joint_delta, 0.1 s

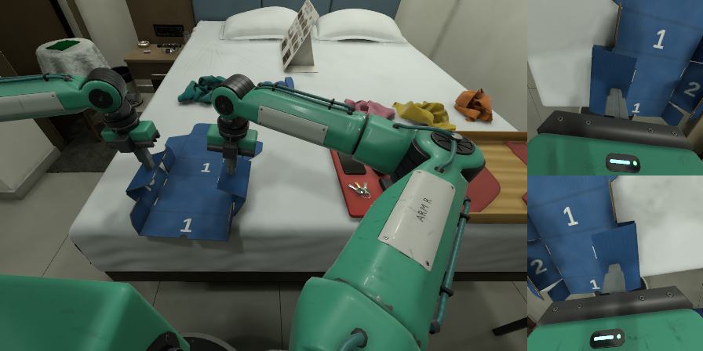R joints 87 40 -85 108 90 -87 69, 552 -131 813, 1 11 -99, -1 -99 -11, 0. L joints 90 34 -90 106 92 -84 70, 552 90 813, 0 -12 -99, -2 -99 12, 0. Torso joints 458. Base. Camera 99 -236 1262, 70 3 -72, 6 -100 2

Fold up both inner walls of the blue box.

R483498485498473506501500 L483497485497476505500500 B500500500
